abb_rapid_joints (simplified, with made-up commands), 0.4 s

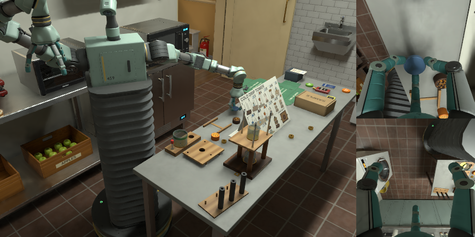R joints -30 134 68 99 -98 136 91, 364 -267 606, 0 0 -100, 0 100 0, 142, tips 0 -82 147, 71 41 147, -71 41 147. L joints 125 134 -122 62 -135 89 -40, -46 750 46, 0 0 -100, 65 76 0, 43, tips 0 28 146, 27 -16 146, -25 -15 146. Torso joints 484. Base. Camera 1512 -150 1001, -82 26 -51, 31 95 -1
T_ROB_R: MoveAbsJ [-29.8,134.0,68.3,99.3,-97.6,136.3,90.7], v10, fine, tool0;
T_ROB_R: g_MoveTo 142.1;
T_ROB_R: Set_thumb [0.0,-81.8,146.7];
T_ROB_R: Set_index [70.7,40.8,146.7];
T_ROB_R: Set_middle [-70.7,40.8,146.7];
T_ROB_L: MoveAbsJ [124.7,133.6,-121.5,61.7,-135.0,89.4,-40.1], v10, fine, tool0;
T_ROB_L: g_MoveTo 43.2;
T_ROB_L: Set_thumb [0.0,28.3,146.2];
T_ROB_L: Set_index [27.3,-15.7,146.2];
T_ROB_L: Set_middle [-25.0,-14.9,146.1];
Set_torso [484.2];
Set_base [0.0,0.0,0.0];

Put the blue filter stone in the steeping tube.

T_ROB_R: MoveAbsJ [-29.7,134.0,68.3,99.3,-97.6,136.3,90.7], v10, fine, tool0;
T_ROB_L: MoveAbsJ [123.3,133.5,-120.4,63.5,-135.1,90.6,-39.5], v20, fine, tool0;
T_ROB_L: g_MoveTo 28.8;
T_ROB_L: Set_thumb [0.0,17.9,143.1];
T_ROB_L: Set_index [14.1,-7.2,141.3];
T_ROB_L: Set_middle [-12.0,-7.2,140.7];
Set_base [0.1,-0.1,0.0];
